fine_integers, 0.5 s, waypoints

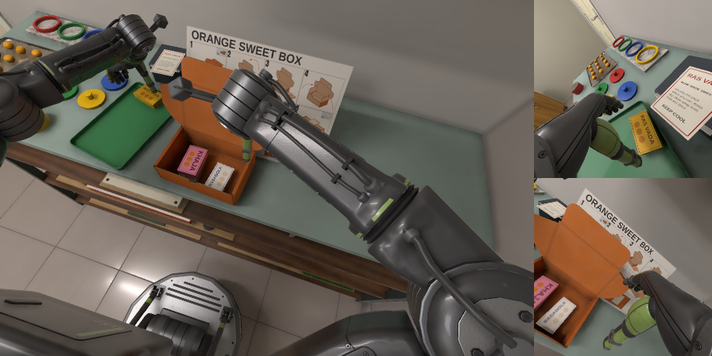R 496 -162 1089, 1 1 -100, 100 -1 1, 96, tips 15 -13 123, 21 105 124, 4 107 125, -12 107 122, -28 101 104. L 671 265 946, 2 0 -100, -18 -98 0, 93, tips 15 7 124, 21 -101 125, 4 -101 125, -12 -101 122, -28 -101 104. Base. Camera 184 -249 1510, 46 7 -89, 28 -96 6
49622,-16156,108858,22295,22119,169,9600,1468,-1254,12287,2119,10538,12434,382,10657,12502,-1238,10677,12172,-2769,10121,10393,67052,26540,94587,31272,-2766,345,9318,1523,741,12432,2087,-10085,12544,389,-10069,12526,-1245,-10137,12182,-2808,-10101,10396,0,0,0

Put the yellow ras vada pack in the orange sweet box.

49614,-16148,108858,22297,22124,182,9600,1473,-1252,12291,2155,10577,12416,377,10675,12500,-1200,10731,12131,-2853,10439,10174,68498,26507,91172,31075,-4326,323,9600,1523,1241,12332,2087,-10585,12444,389,-10669,12526,-1245,-10637,12182,-2808,-10401,10196,9,0,0
